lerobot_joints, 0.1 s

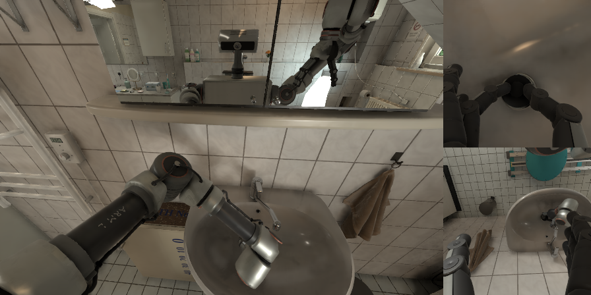R joints 26 135 11 119 -33 100 117, 243 -330 1324, 0 0 -100, 0 100 0, 126, tips 0 -75 145, 23 74 147, 0 74 147, -23 74 147. L joints 85 -11 -125 95 -145 63 9, 462 -125 763, 58 -26 -77, -52 -84 -11, 15, tips 0 17 145, 23 -79 145, 0 -16 146, -23 -78 145. Torso joints 700. Base. Head 4 33. Camera 139 6 1450, 84 6 -54, 7 -100 0
{"right_j1.pos": 26.0, "right_j2.pos": 135.3, "right_j3.pos": 10.6, "right_j4.pos": 118.5, "right_j5.pos": -33.3, "right_j6.pos": 100.1, "right_j7.pos": 117.2, "right_grip.pos": 100, "right_thumb_x.pos": 0.0, "right_thumb_y.pos": -75.3, "right_thumb_z.pos": 145.1, "right_index_x.pos": 23.0, "right_index_y.pos": 73.6, "right_index_z.pos": 146.7, "right_middle_x.pos": 0.0, "right_middle_y.pos": 73.6, "right_middle_z.pos": 146.7, "right_ring_x.pos": -23.0, "right_ring_y.pos": 73.6, "right_ring_z.pos": 146.7, "left_j1.pos": 84.5, "left_j2.pos": -10.9, "left_j3.pos": -124.5, "left_j4.pos": 94.8, "left_j5.pos": -144.6, "left_j6.pos": 63.0, "left_j7.pos": 9.4, "left_grip.pos": 12, "left_thumb_x.pos": 0.0, "left_thumb_y.pos": 16.9, "left_thumb_z.pos": 144.6, "left_index_x.pos": 23.0, "left_index_y.pos": -79.2, "left_index_z.pos": 144.9, "left_middle_x.pos": 0.0, "left_middle_y.pos": -16.0, "left_middle_z.pos": 146.1, "left_ring_x.pos": -23.0, "left_ring_y.pos": -77.6, "left_ring_z.pos": 145.0, "t1.pos": 699.8, "forward.pos": 0.0, "left.pos": 0.0, "turn_left.pos": 0.0, "pan.pos": 3.9, "tilt.pos": 32.9}

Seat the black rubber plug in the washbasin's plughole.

{"right_j1.pos": 26.0, "right_j2.pos": 135.4, "right_j3.pos": 10.6, "right_j4.pos": 118.6, "right_j5.pos": -33.3, "right_j6.pos": 100.0, "right_j7.pos": 117.3, "right_grip.pos": 100, "right_thumb_x.pos": 0.0, "right_thumb_y.pos": -75.3, "right_thumb_z.pos": 145.1, "right_index_x.pos": 23.0, "right_index_y.pos": 73.6, "right_index_z.pos": 146.8, "right_middle_x.pos": 0.0, "right_middle_y.pos": 73.6, "right_middle_z.pos": 146.8, "right_ring_x.pos": -23.0, "right_ring_y.pos": 73.6, "right_ring_z.pos": 146.8, "left_j1.pos": 81.6, "left_j2.pos": -10.1, "left_j3.pos": -123.9, "left_j4.pos": 93.4, "left_j5.pos": -146.8, "left_j6.pos": 63.5, "left_j7.pos": 7.7, "left_grip.pos": 1, "left_thumb_x.pos": 0.0, "left_thumb_y.pos": 4.5, "left_thumb_z.pos": 139.9, "left_index_x.pos": 23.0, "left_index_y.pos": -78.9, "left_index_z.pos": 145.0, "left_middle_x.pos": 0.0, "left_middle_y.pos": 2.6, "left_middle_z.pos": 138.2, "left_ring_x.pos": -23.0, "left_ring_y.pos": -77.7, "left_ring_z.pos": 145.2, "t1.pos": 700.5, "forward.pos": 0.0, "left.pos": 0.0, "turn_left.pos": 0.0, "pan.pos": 3.9, "tilt.pos": 32.9}
